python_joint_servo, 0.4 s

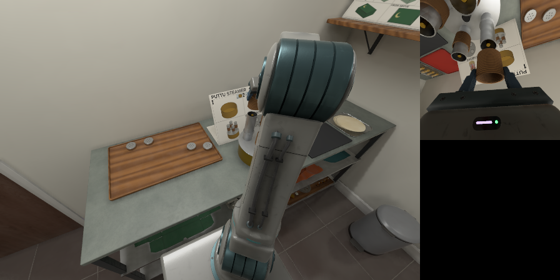R joints 40 11 0 99 18 42 -34, 519 -327 1170, 51 -15 -85, 30 95 1, 59. Torso joints 530. Base. Head -23 44. Camera -1 117 1545, 66 -28 -70, -39 -92 0
arm.servo_j([0.705, 0.198, 0.003, 1.726, 0.323, 0.725, -0.586])
arm.gripper.move(0.059)
torso.move(0.530)
base.move(0.000, 0.000, 0.000)
head.move(-0.403, 0.775)

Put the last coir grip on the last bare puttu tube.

arm.servo_j([0.706, 0.202, 0.005, 1.743, 0.328, 0.704, -0.595])
arm.gripper.move(0.049)
